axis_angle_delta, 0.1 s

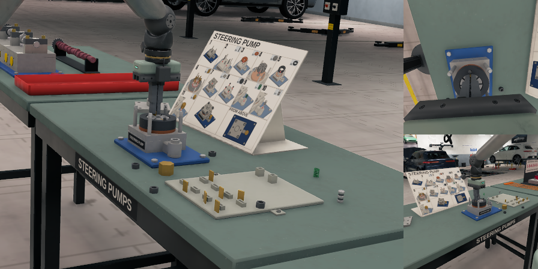R 562 55 96, 0 0 -100, 100 -2 0, 1. Base. Camera -196 -1389 460, 51 82 -25, 86 -51 7

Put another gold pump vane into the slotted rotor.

position: 0.0 0.0 -0.4; gripper: 0.0
